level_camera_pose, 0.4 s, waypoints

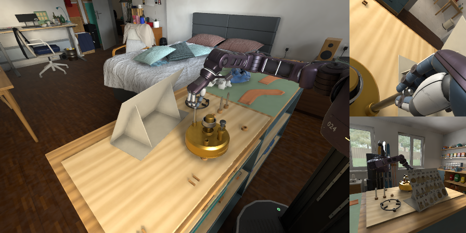R 84 373 611, -4 100 0, -85 -3 -52, 3, tips 13 31 104, 20 47 105, 5 48 105, -9 35 47, -18 35 43. Base. Camera 573, -1 58 82, 100 1 0
R521593403496600500415497448003t500500500i500500500m500500500r500500500l500500500 B500500500

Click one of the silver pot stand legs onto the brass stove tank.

R521595403496600500415497448000t502516494i498491497m499492496l501499501
